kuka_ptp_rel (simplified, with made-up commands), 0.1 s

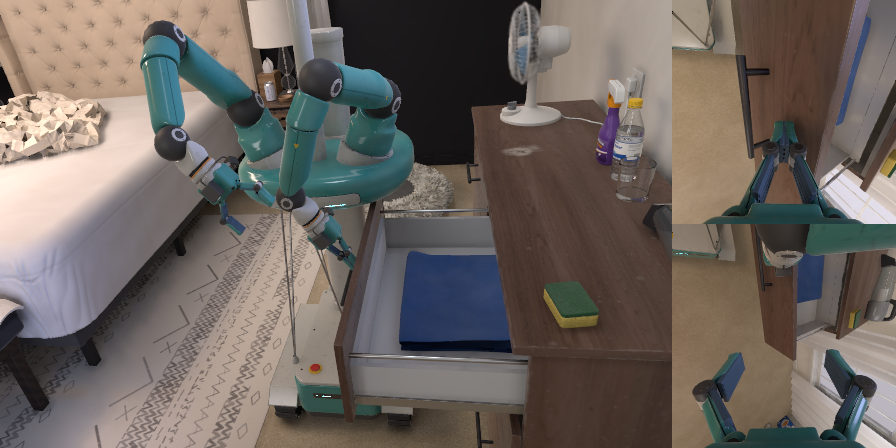R joints -5 39 98 29 45 -16, 518 -32 986, 0 64 -77, 0 77 64, 96. L joints -24 68 115 -68 54 94, 375 134 774, 0 57 -82, 0 82 57, 0. Torso joints 583. Camera 1422 364 1480, -85 -21 -48, -18 98 -12

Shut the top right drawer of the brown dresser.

R: PTP_REL {A1 -0.11, A2 0.04, A3 -0.03, A4 -0.05, A5 -0.05, A6 0.14}
L: PTP_REL {A1 2.83, A2 -0.99, A3 1.84, A4 -3.52, A5 0.37, A6 1.16}
